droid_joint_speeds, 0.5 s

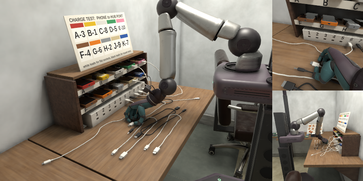R joints 3 66 30 121 18 -52 8, 475 218 -1, 14 48 -87, 96 -28 0, 11, tips 18 28 107, 17 65 108, 7 44 74, -10 40 66, -21 39 60. Torso joints 743. Base. Camera 111 922 479, 40 -84 -37, -91 -41 -5

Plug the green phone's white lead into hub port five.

[0.00, 0.02, -0.01, -0.03, -0.02, 0.01, 0.00, 0.93, -0.001, 0.010, 0.000, 0.000, -0.010, 0.000, 0.000, 0.000, 0.000, 0.000, 0.000, 0.000, 0.000, 0.000, 0.000, 0.000, 0.000, 0.000, 0.000]
